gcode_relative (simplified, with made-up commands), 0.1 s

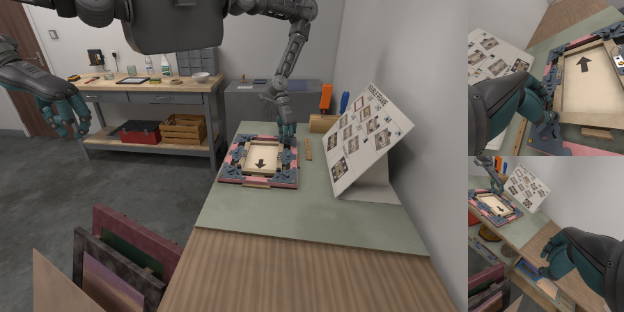R 379 -401 1197, 0 0 -100, 57 82 0, 20, tips 15 29 124, 24 65 125, 6 64 125, -10 40 66. L 254 310 906, 0 0 -100, -97 26 0, 21, tips 15 -29 124, 24 -65 125, 6 -65 125, -10 -41 66. Base. Camera 936 -364 1392, -73 45 -52, 55 84 -5

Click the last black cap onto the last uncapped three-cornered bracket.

T1 G91 G1 X0.0 Y0.0 Z0.0 A0.0 B0.0 C0.0 S20.0
T2 G91 G1 X0.5 Y0.0 Z-1.5 A0.0 B0.0 C0.0 S21.0
